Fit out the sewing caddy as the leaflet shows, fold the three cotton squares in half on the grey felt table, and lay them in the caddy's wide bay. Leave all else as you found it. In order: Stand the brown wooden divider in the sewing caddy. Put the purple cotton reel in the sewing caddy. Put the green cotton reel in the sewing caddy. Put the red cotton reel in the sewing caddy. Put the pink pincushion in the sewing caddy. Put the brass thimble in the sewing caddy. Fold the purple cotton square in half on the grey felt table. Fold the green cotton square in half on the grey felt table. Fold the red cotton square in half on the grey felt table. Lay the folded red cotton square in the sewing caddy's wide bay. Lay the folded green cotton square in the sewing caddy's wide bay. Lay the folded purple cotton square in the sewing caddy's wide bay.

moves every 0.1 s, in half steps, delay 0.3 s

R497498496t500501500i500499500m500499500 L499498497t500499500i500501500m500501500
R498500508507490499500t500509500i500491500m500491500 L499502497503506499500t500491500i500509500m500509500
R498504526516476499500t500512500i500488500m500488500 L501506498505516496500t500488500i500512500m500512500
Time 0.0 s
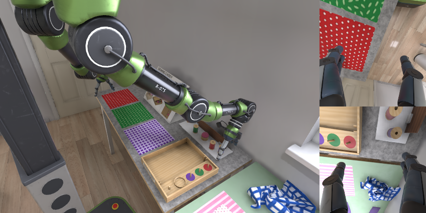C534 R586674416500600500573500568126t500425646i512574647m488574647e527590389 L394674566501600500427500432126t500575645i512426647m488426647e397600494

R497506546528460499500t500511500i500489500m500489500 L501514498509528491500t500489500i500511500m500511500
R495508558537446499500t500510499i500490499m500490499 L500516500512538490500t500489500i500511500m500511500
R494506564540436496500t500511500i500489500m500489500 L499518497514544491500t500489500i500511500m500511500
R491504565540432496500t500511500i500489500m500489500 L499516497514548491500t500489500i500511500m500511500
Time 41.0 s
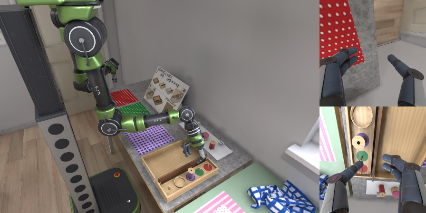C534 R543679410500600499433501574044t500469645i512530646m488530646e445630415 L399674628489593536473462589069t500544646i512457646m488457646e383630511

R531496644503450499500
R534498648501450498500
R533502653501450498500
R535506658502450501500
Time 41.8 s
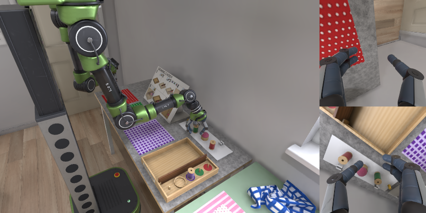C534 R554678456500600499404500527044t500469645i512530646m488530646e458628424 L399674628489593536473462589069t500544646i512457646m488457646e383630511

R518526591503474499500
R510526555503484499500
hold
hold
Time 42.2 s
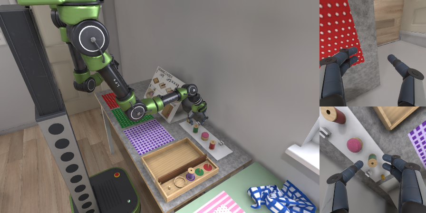C534 R560681480500600499400500505044t500469645i512530646m488530646e468623434 L399674629489593536473462589069t500544646i512457646m488457646e383630511

hold
R499500497500500500500
hold
hold
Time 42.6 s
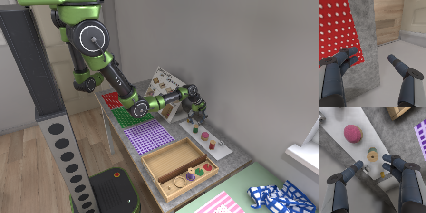C534 R561683485500600500400500500044t500469645i512530646m488530646e471621437 L399674628489593536473462589069t500544646i512457646m488457646e383630511

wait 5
R501516498
R501532498
R501546498
R500550500
R498546499
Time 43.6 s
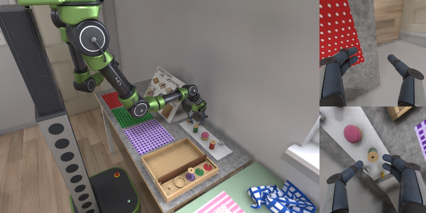C534 R561684485500600500400500500044t500469645i512530646m488530646e472621437 L399674629489593536473462589069t500544646i512457646m488457646e383630511

R498540499
R498526499
hold
hold
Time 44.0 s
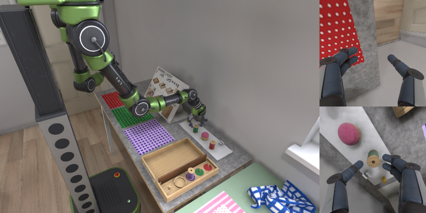C534 R561692485500600500400500500044t500469645i512530646m488530646e473621438 L399674629489593536473462589069t500544646i512457646m488457646e383630511

Rt500504500i500497500m500496500
Rt500511500i500489500m500489500
Rt500506499i500496500m500495500
Rt500502500
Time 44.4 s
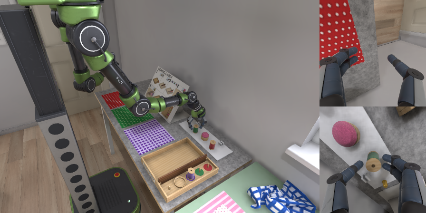C534 R561695485500600500400500500044t500469645i512530646m488530646e473620438 L399674629489593536473462589069t500544646i512457646m488457646e383630511

Rt500503500i500496500m500496500
Ri500496500
hold
Rt500503499m500498499
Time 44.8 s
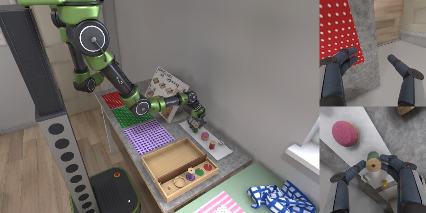C534 R561695485500600500400500500031t500476645i512525646m488523646e473620438 L399674629489593536473462589069t500544646i512457646m488457646e383630511

Rt500510496i500494498m500493497
Rt500516494i500489497m500489496
R499496497t500514495
R499480497i500488496m500488496
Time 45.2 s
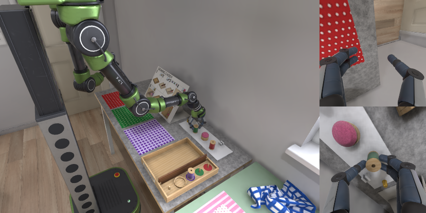C534 R561695485500600500400500500027t500478646i512522646m488521647e473620438 L399674629489593536473462589069t500544646i512457646m488457646e383630511

R499458497
R499436497
R499422497i500489497
R498420499
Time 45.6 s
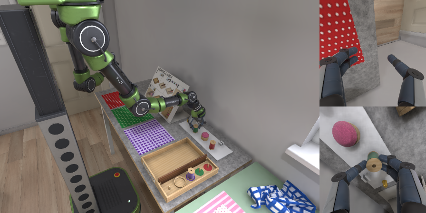C534 R561695485500600500400500500024t500480644i512521646m488521646e473620438 L399674629489593536473462589069t500544646i512457646m488457646e383630511

R498428499
R498452499
R499474497
hold
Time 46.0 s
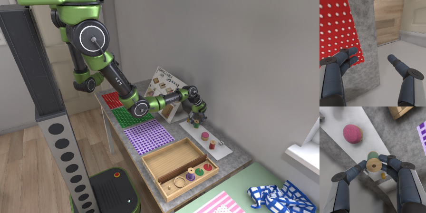C534 R561684485500600500400500500023t500480644i512521646m488520646e472621437 L399674629489593536473462589069t500544646i512457646m488457646e383630511

hold
hold
R486480488
R474466473500504500500
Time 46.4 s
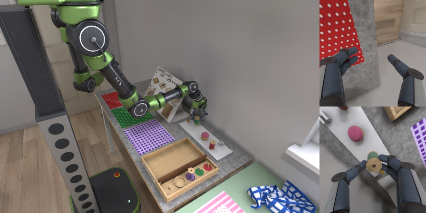C534 R561678485500600500400500500023t500480644i512521646m488520646e472621437 L399674629489593536473462589069t500544646i512457646m488457646e383630511

R468456436500516500500
R472458402502528501500
R480464374502540501500
R485472359500546500500
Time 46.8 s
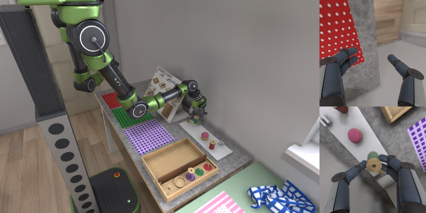C534 R559675483500600500400500501023t500480644i512521646m488520646e470622436 L399674629489593536473462589069t500544646i512457646m488457646e383630511

R489480357500548500500
R491484358497550501500
R491488360499550502500
R492490363497550501500
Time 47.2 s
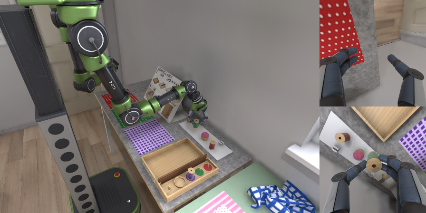C534 R556669464500600501402500522023t500480644i512521646m488520646e463626429 L399674628489593536473462589069t500544646i512457646m488457646e383630511

R491496365500550500500
R492498367498550499500
R491502369498550499500
R491504369497550501500
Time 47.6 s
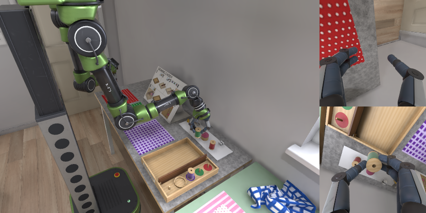C534 R555668442500600501412499548023t500480644i512521646m488520646e459628422 L399674629489593536473462589069t500544646i512457646m488457646e383630511

R492508372499550502500
R491512374499548502500
R493524388498544499500
R494536407498536499500
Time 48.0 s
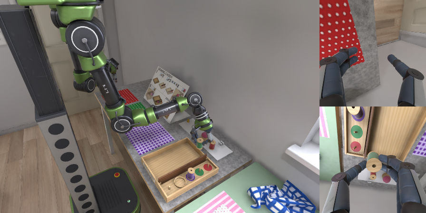C534 R553668421500600501429500570023t500480644i512521646m488520646e457628419 L399674628489593536473462589069t500544646i512457646m488457646e383630511

R494550438498524499500t500511496i500489496m500489497
R495552466
R496540487
hold
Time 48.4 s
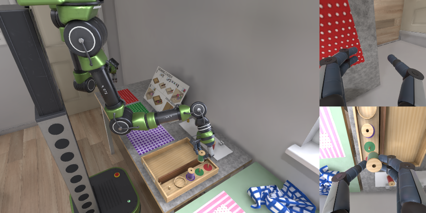C534 R552672404500600501447499585023t500480644i512521646m488520646e457628416 L399674628489593536473462589069t500544646i512457646m488457646e383630511

R498508499
hold
hold
hold
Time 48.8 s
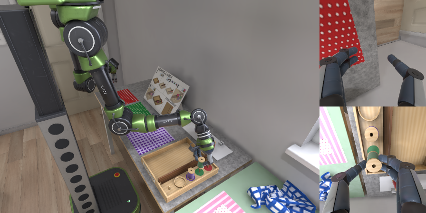C534 R552678401500600500450500587023t500480644i512521646m488520646e457628415 L399674628489593536473462589069t500544646i512457646m488457646e383630511

hold
hold
R499498502
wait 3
R498510499504500502500
R497520496505500503500
R497530496
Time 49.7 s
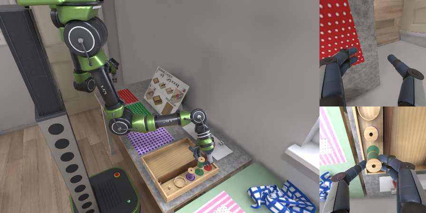C534 R552679401500600500450500586023t500480644i512521646m488520646e457628415 L399674628489593536473462589069t500544646i512457646m488457646e383630511

R499534497
R498536499
R498536499
R498534499
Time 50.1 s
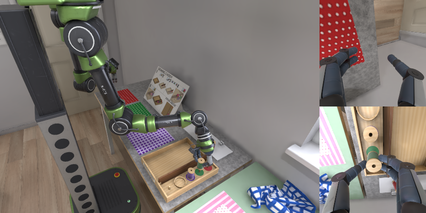C534 R552681401499600502450498586023t500480644i512521646m488520646e457628415 L399674628489593536473462589069t500544646i512457646m488457646e383630511

R498530499
R498520499
hold
hold
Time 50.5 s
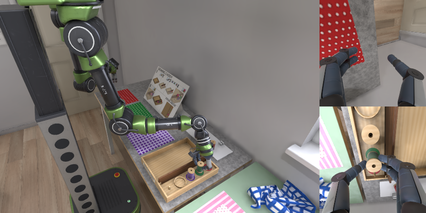C534 R552687401499600502450497586023t500480644i512521646m488520646e458628415 L399674628489593536473462589069t500544646i512457646m488457646e383630511

hold
hold
Rt500506498i500494498m500494498
Rt500501500i500500501m500500501
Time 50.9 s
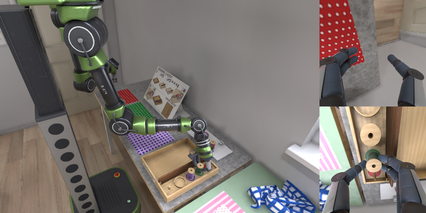C534 R552690401499600502450497586024t500480644i512521646m488520646e458628415 L399674628489593536473462589069t500544646i512457646m488457646e383630511

Rt500499500i500502500m500502500
Rt500498500i500503500m500503500
Rt500496500i500504500m500504500
Rt500494500i500506500m500506500
Rt500494500i500504500
Rt500496501i500503500m500504500
Rt500497501
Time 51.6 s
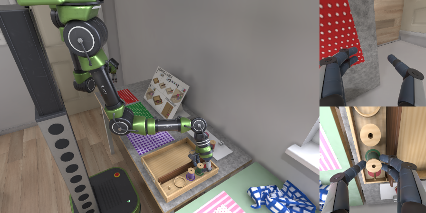C534 R552690401499600502450497586031t500476645i512525646m488524647e458628415 L399674628489593536473462589069t500544646i512457646m488457646e383630511

hold
R498488499
R498466499
R503446508498494499500t500499500i500502500m500501500
R510438523496486498500
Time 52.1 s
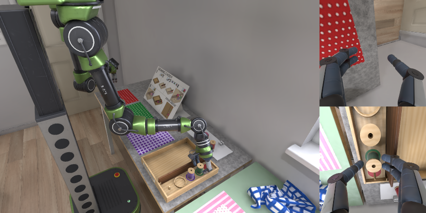C534 R552690401499600502450497586041t500470646i512528646m488528647e458628415 L399674628489593536473462589069t500544646i512457646m488457646e383630511

R523442543496474498500m500501500
R534456560498462499500
R542470571498456499500
R544482577500452500500
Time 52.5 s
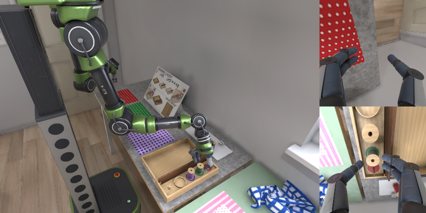C534 R553684402499600502448498585043t500469646i512529646m488529647e457628415 L399674628489593536473462589069t500544646i512457646m488457646e383630511

R544488579501452498500
R545490582501450498500
R547494583501450498500
R547498583501450498500
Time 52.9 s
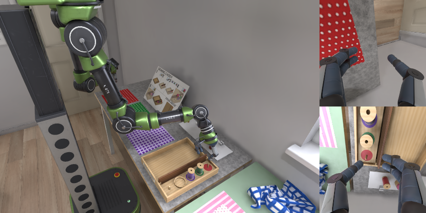C534 R559678413499600500430500572043t500469646i512530646m488529647e461627417 L399674628489593536473462589069t500544646i512457646m488457646e383630511

R548502586500450500500
R548506586501452498500
R549510588503452499500
R549514588503452499500
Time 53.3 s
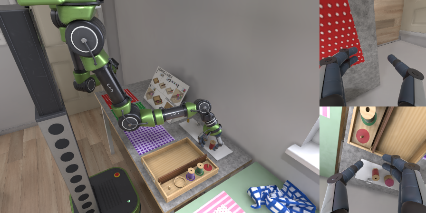C534 R567677426500600500413500550043t500469646i512530646m488529647e466626420 L399674628489593536473462589069t500544646i512457646m488457646e383630511

R544520579503456499500
R534528560501466498500
R521528538501478498500
R510520519
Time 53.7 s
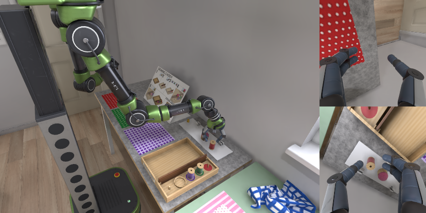C534 R575679440500600500403500525043t500469646i512530646m488529647e474623423 L399674628489593536473462589069t500544646i512457646m488457646e383630511

R503508508
hold
hold
hold
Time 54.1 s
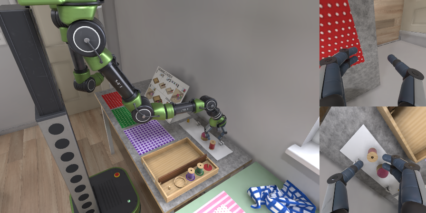C534 R580683448500600500400500510043t500469646i512530646m488529647e479620426 L399674629489593536473462589069t500544646i512457646m488457646e383630511

R500516500
R501534498500498500500
R501548498
R499550497
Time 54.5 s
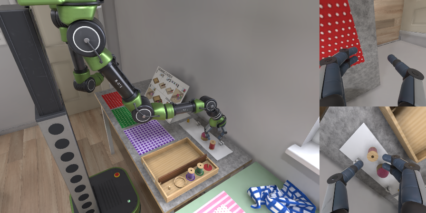C534 R580683448500600500400500509043t500469646i512530646m488529647e479620426 L399674628489593536473462589069t500544646i512457646m488457646e383630511

R498548499
R498540499
R498528499
hold
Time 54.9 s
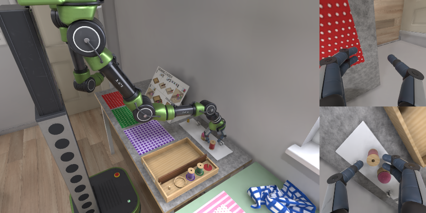C534 R580691448500600500400500508044t500469646i512530646m488529647e480620427 L399674628489593536473462589069t500544646i512457646m488457646e383630511

hold
Rt500505500i500496500m500496500
Rt500511500i500489500m500490500
Rt500507498i500495499m500495499
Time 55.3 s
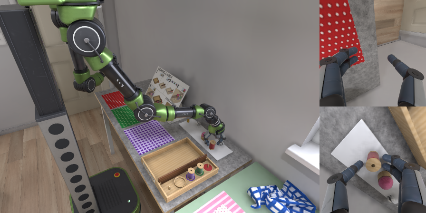C534 R580695448500600500400500508043t500469646i512530646m488529647e481619427 L399674628489593536473462589069t500544646i512457646m488457646e383630511

Rt500503500i500498500m500498500
Rt500502500i500499500m500499500
Rt500511497i500492498m500491498
Rt500521492i500484496m500484495
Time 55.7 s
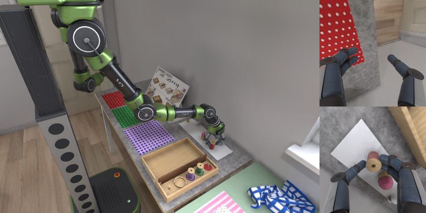C534 R580695448500600500400500508029t500477645i512523646m488523646e481619427 L399674628489593536473462589069t500544646i512457646m488457646e383630511

Rt500502500i500499500m500499500
Rt500509497i500493498m500492498
Rt500516493i500486495m500486495
R498496499t500517493
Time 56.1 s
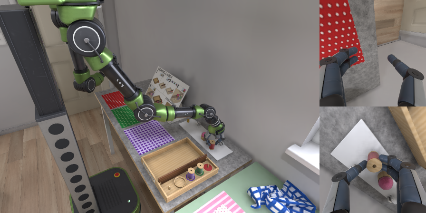C534 R580695448500600500400500508023t500481644i512522646m488521646e481619427 L399674628489593536473462589069t500544646i512457646m488457646e383630511

R498478499t500515494i500487496
R498458499t500514495m500487496
R498436499
R498422499
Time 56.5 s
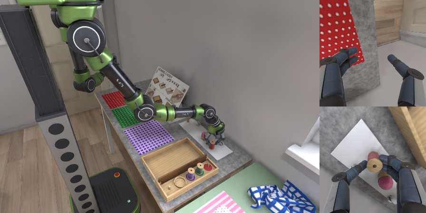C534 R580695448500600500400500508023t500481644i512522646m488521646e481619427 L399674628489593536473462589069t500544646i512457646m488457646e383630511

R498420499t500513495
R498428499i500488496m500488496
R498450499t500513496i500488497
hold
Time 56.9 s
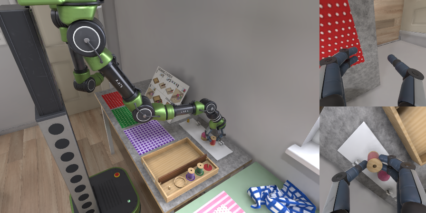C534 R580685448500600500400500508023t500481644i512522646m488521646e480620426 L399674628489593536473462589069t500544646i512457646m488457646e383630511

hold
hold
Rt500512496i500489497m500489497
Rt500511496i500490497m500490497
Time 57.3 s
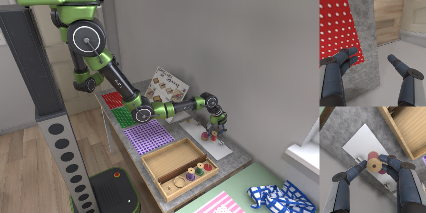C534 R580678448500600500400500508023t500481645i512522646m488521646e479620426 L399674628489593536473462589069t500544646i512457646m488457646e383630511

R490488493500502500500i500491497
R477472484
R467460467500512500500t500510496m500491497
R465456450500524500500
R467460438500536500500
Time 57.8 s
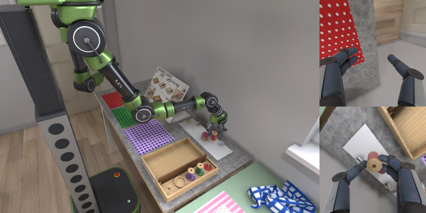C534 R580677448500600500400500509023t500481645i512522646m488521646e479620426 L399674628489593536473462589069t500544646i512457646m488457646e383630511

R471468431499544502500
R476476429499550502500t500512496i500489497m500489497
R478482430499550502500
R479486428500552500500
